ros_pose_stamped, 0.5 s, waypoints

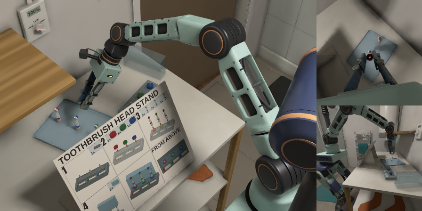R 687 127 960, 22 50 -84, 92 -40 0, 24. Base. Camera -175 674 2078, 45 -47 -75, -72 -70 1
pose: {position: {x: 0.6872, y: 0.1265, z: 0.9604}, orientation: {x: -0.803, y: -0.523, z: -0.238, w: 0.157}}
gripper: {position: 0.0238}
base: {forward: 0.0000, left: 0.0000, turn_left: 0.000}

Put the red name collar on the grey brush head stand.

pose: {position: {x: 0.6372, y: -0.0036, z: 0.9527}, orientation: {x: -0.788, y: -0.522, z: -0.270, w: 0.181}}
gripper: {position: 0.0000}
base: {forward: -0.0001, left: 0.0000, turn_left: 0.000}
